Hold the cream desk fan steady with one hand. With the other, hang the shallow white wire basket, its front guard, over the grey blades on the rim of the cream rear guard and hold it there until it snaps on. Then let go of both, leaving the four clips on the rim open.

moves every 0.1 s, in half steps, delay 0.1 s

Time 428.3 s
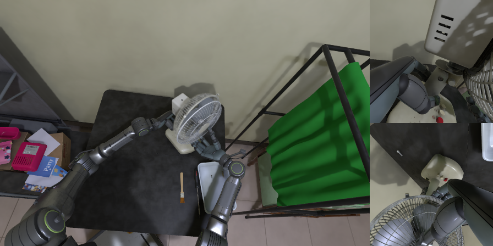C562 R549721351445465576467592520114t518487647i525613651m505625649r485625644l467623622e549714227 L527745371585549479476501403035t519470647i528420650m509416649r488449567l474450561e407748311

Ri500499500
hold
Ri500497501
hold
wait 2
Ri499499500
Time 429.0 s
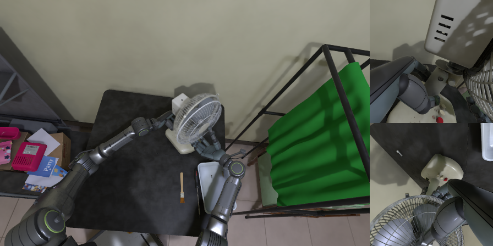C562 R549721351445465576467592519114t518487647i524613651m505625649r485625644l467623622e549714227 L527745371585549479476501403035t519470647i528420650m509416649r488449567l474450561e407748311

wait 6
Ri500498501
hold
Ri500499500
Ri500501499
Ri500502499
hold
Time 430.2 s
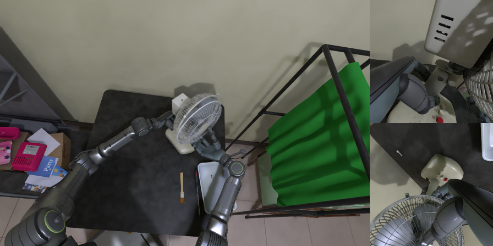C562 R549721351445465576467592519114t518487647i525615650m505625649r485625644l467623622e549714227 L527745371585549479476501403035t519470647i528420650m509416649r488449567l474450561e407748311

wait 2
Ri500498501
Ri500497501
Ri500496501
hold
Lt507458482
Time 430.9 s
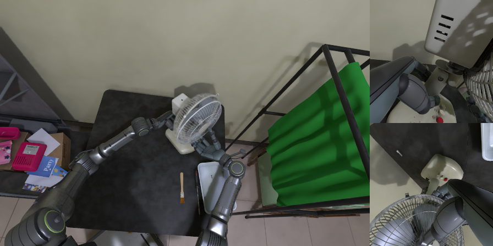C562 R549721351445465576467592519114t518487647i525615650m505625649r485625644l467623622e549714227 L527745371585549479476501403035t519470647i528420650m509416649r488449567l474450561e407748311

Ri500497500
Ri500497501
Ri500498500
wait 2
Ri499496501
hold
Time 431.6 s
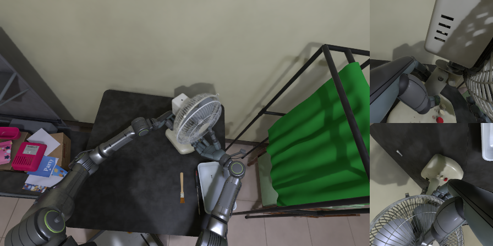C562 R549721351445465576467592519114t518487647i525613650m505625649r485625644l467623622e549714227 L527745371585549479476501403035t519470647i528420650m509416649r488449567l474450561e407748311

hold
Ri499498501
Ri499500500
Ri500502499
Ri500502499
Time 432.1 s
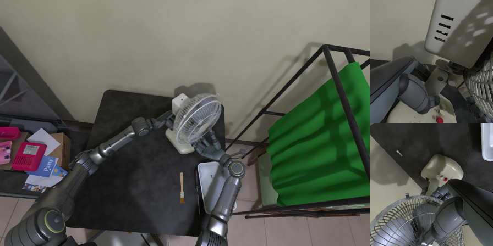C562 R549721351445465576467592519114t518487647i524612651m505625649r485625644l467623622e549714227 L527745371585549479476501403035t519470647i528420650m509416649r488449567l474450561e407748311

hold
Ri500501500
hold
Ri501499500
Ri501497501
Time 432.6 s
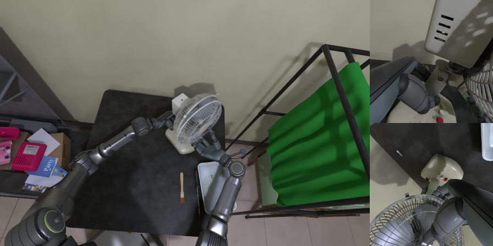C562 R549721351445465576467592519114t518487647i524616650m505625649r485625644l467623622e549714227 L527745371585549479476501403035t519470647i528420650m509416649r488449567l474450561e407748311

Ri500496501
Ri500497501
hold
hold
Ri499499500
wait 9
Ri500498500
hold
Ri500497501
Ri500496501
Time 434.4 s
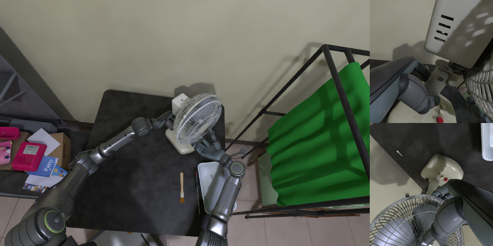C562 R549721351445465576467592519114t518487647i525614650m505625649r485625644l467623622e549714227 L527745371585549479476501403035t519470647i528420650m509416649r488449567l474450561e407748311

hold
Ri500499500
hold
Ri500501500
hold
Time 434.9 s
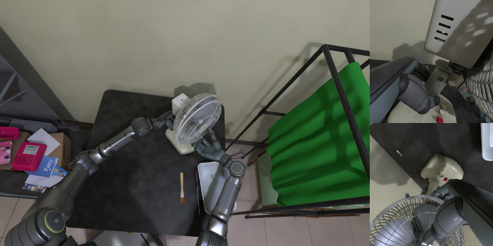C562 R549721351445465576467592519114t518487647i525614651m505625649r485625644l467623622e549714227 L527745371585549479476501403035t519470647i528420650m509416649r488449567l474450561e407748311

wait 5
Ri500499500
hold
hold
Ri499498500
Ri499497501
hold
Ri500497501
Ri500499500
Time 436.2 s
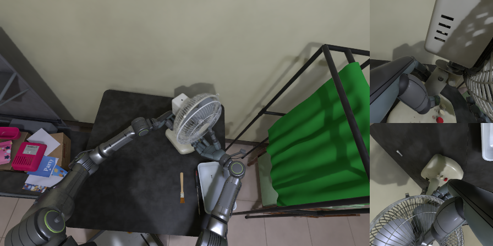C562 R549721351445465576467592519114t518487647i524614651m505625649r485625644l467623622e549714227 L527745371585549479476501403035t519470647i528420650m509416649r488449567l474450561e407748311

hold
Ri500501499
hold
Ri500499500
Ri500496501
Ri500495502
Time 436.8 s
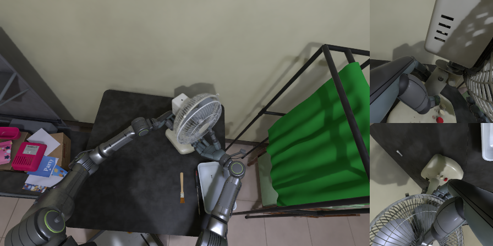C562 R549721351445465576467592519114t518487647i525616650m505625649r485625644l467623622e549714227 L527745371585549479476501403035t519470647i528420650m509416649r488449567l474450561e407748311

Ri500494502
Ri500497501
Ri499500500
Ri500502499 Li498518494m497525489
Ri500502499
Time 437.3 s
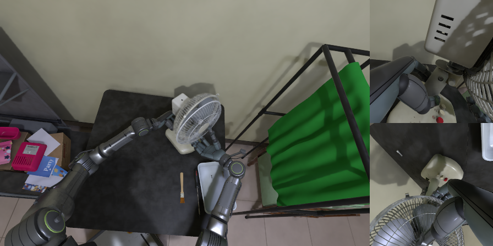C562 R549721351445465576467592519114t518487647i525613651m505625649r485625644l467623622e549714227 L527745371585549479476501403035t519470647i528420650m509416649r488449567l474450561e407748311

Ri500502499
Ri499500500
Ri499500500
Ri500498500
Ri500496501
Ri500497501
Ri500497501
